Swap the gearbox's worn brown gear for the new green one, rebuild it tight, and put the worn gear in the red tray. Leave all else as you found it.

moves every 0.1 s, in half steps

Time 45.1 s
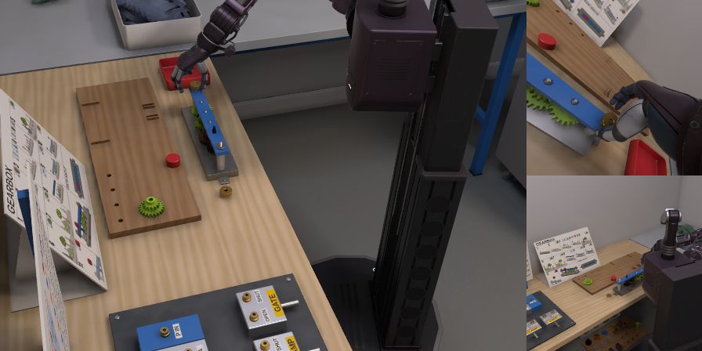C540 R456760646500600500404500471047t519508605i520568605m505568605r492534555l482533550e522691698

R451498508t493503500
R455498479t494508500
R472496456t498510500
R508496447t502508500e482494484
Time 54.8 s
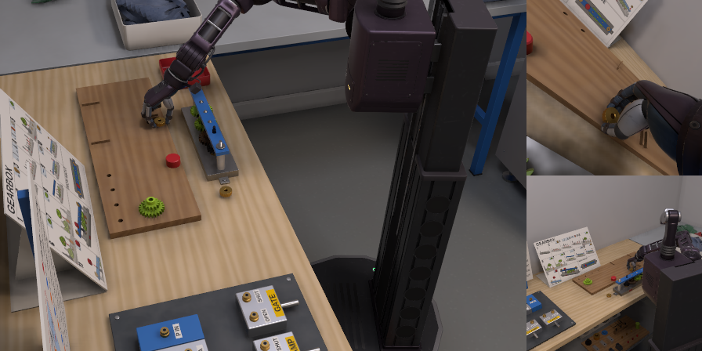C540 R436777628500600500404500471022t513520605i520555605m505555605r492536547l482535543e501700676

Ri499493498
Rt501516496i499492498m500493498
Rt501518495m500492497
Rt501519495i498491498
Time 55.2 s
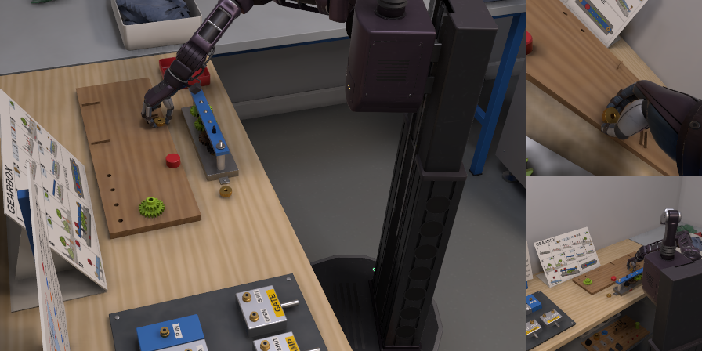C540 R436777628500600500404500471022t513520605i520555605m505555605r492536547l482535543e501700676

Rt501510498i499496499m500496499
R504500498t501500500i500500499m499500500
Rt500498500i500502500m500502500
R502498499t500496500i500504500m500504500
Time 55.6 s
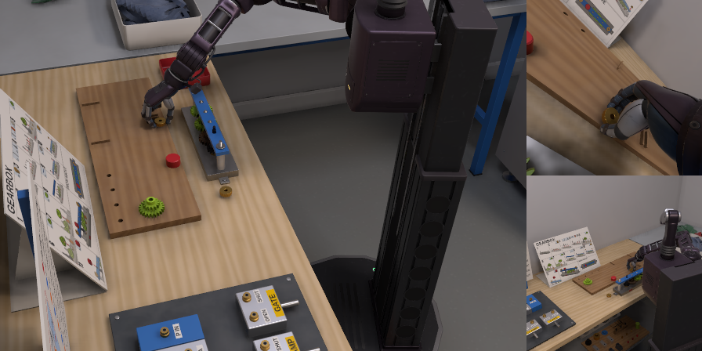C540 R436777628500600500404500471026t513517605i520556605m505556605r492536547l482535543e501700676

R502488499t500491500i500512500m500512500r500500501l500500501
R502472499t500488500i500516500m500516500r500497503l501498502
R505450496t500493500i500511500m500511500r500498505l500498504
R511432495i500504500m500504500r500499503l500499503
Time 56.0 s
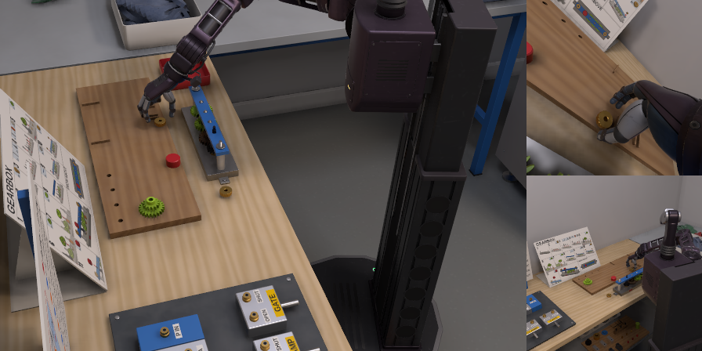C540 R437770628500600500404500471050t513508605i520571606m505571606r492533551l482533546e502697677

R527420487r500500502l500500502
R550420479r500500502l500501503
R570432469t500501500
R587450464r500500502l500500501e523466525
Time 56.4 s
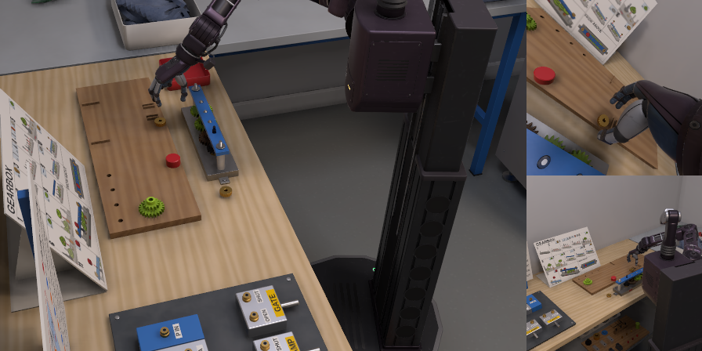C540 R447755624499600500404500471049t513508605i520570606m505570606r492534553l482534549e505689682

R595474462r500500502l500500501
R598494460
R589514463r500500502
R568530470l501499501
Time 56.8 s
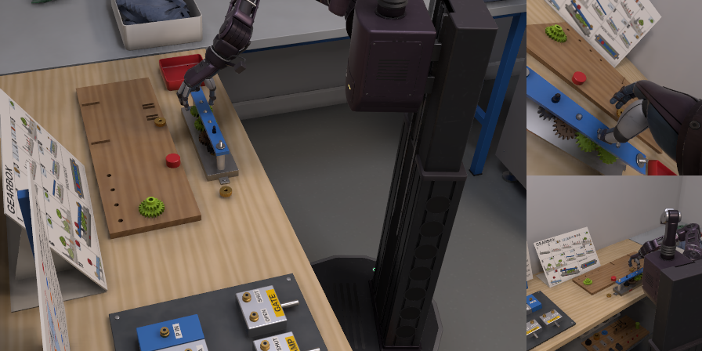C540 R466755617499600500404500471049t513508605i520570606m505570606r492533555l482534549e508688685

R543530480
R519518489
hold
hold
hold
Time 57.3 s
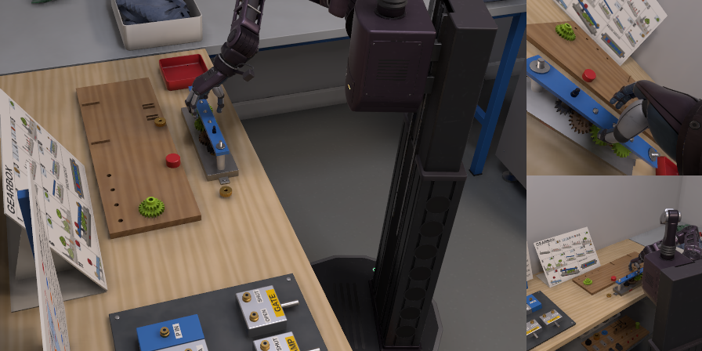C540 R469759615500600500404500471049t513508605i520570606m505570606r492533556l482533550e507691684

R504512498t500504500i500495500m501495500
R504526498
R504526498t500504500i500495500m500495500
R501514497t500504500i500495500m500494500
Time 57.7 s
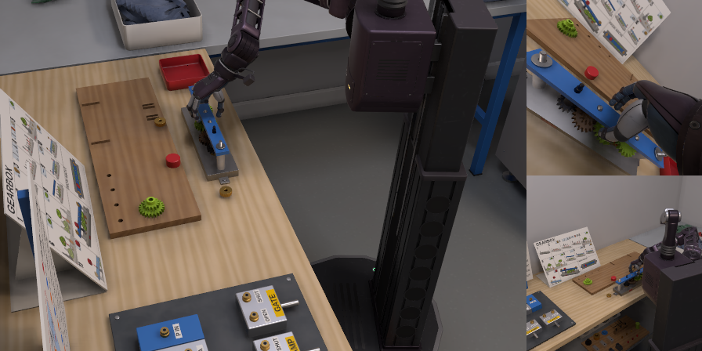C540 R469762615500600500404500471041t513512605i520566606m506566606r492533556l482533550e506693683

R501504497498500501500t500504500i500494500m500494500
Rt499504500i500494500m500494500
R502500499t499505500i500494500m500494500
Rt500505500m500499500
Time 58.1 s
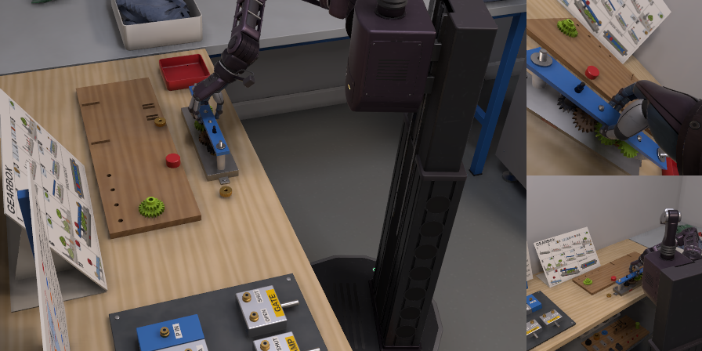C540 R469763615500600499404500471030t512516605i520560606m505560606r492533556l482533550e506694684

Rt500505499i500499499m500500499
Rt501507499i499495499m500495498
Rt502519495i498488497m499488496r500500498l500500498
R499498498t503529490i498482495m499483494
R501496497t503532488i498482494m499482493r500500497
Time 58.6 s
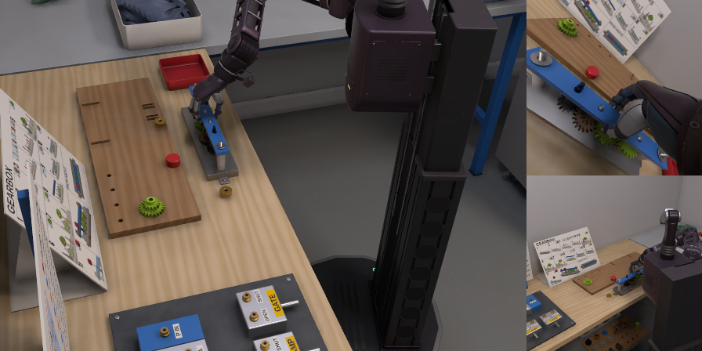C540 R469763615500600499404500471026t513519605i520558605m505558605r492533554l482533549e506694684

R501490497t503532487i498482494l501500498
R501484497r500500498
R501482497r500500498l501500498
R502486499t503532487r500500498l500500498
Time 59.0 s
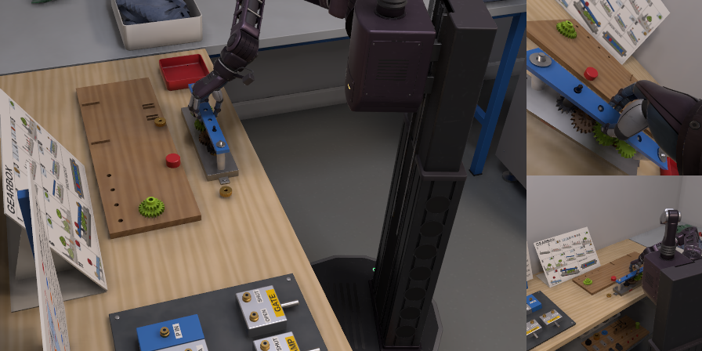C540 R469761615500600499404500471026t513519604i521557605m505558605r492533552l483533547e507693684

hold
R503494496r500500498l500500498
R503496496
hold
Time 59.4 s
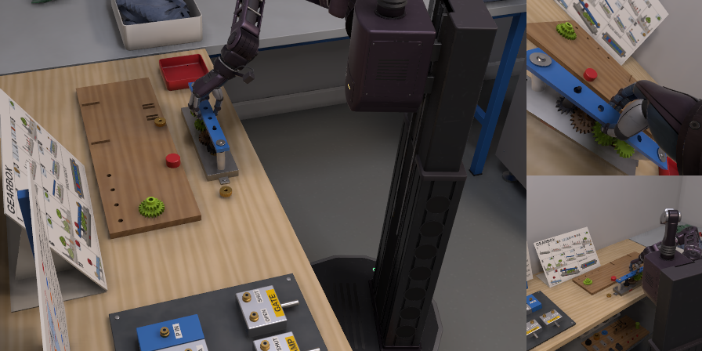C540 R469760615500600499404500471026t513519604i521557605m505558605r492533549l482533544e507692684

R502496499r500501498l500501499
R502494499
R501490497
R501488497
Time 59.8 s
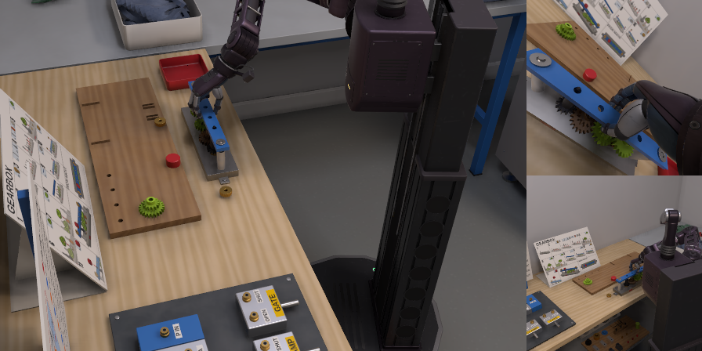C540 R469759615500600499404500471026t513519604i521557605m505558605r492534548l482534544e507692684

R501486497r499501499l500501499
R502486499
R502486499
R503486496
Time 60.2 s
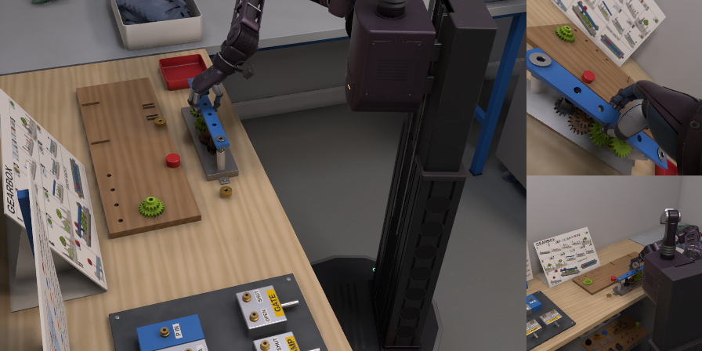C540 R469757615500600499404500471026t512519604i521557605m505558605r491535547l482535543e507691684

R503486496r500501500
R503486496
R502484499
R502484499
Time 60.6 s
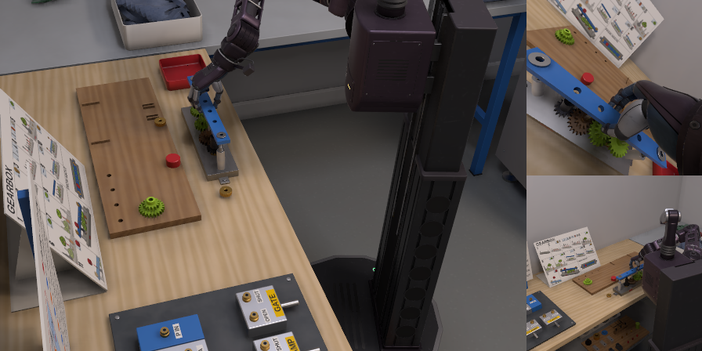C540 R469754615500600499404500471026t512519604i521557605m505558605r491535547l482535543e507689684

R502486499e502486499
hold
R501496497
hold
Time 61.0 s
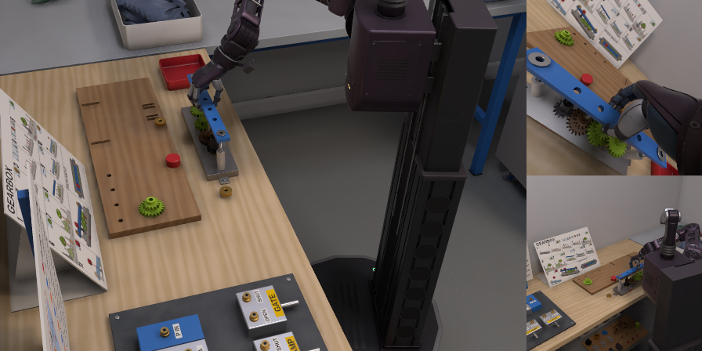C540 R469753615500600499404500471026t512519604i521557605m505558605r491535547l482535543e508687684

hold
R501492497
R498486496t503528490i497484495m499486495r500501500
R481484493t503525492i497486496m499487496
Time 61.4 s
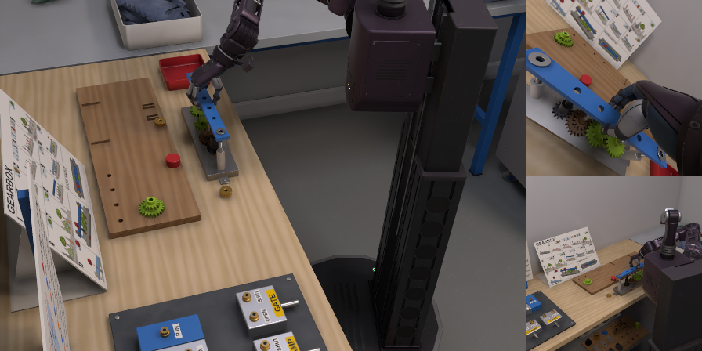C540 R468752615500600499404500471026t512519604i520557605m505558606r492536547l482535543e508687684

R459488488t503522493i498487496m500488496
R432504483t503520494i498488497m500489496
R415520480500502500500t502519495m500490496
R406534478t501518495i499489497
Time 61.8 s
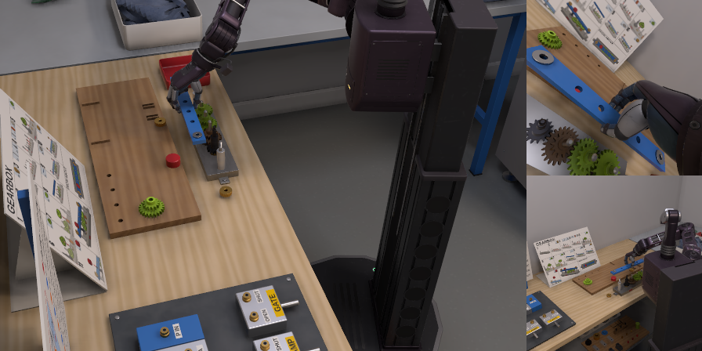C540 R454754611501600499404500472027t513518605i519558606m505557606r492536547l482535543e503687678

R405540476i499490497
R407544477m500492497e465524439
R408546479t501517496
R413548479501502502500
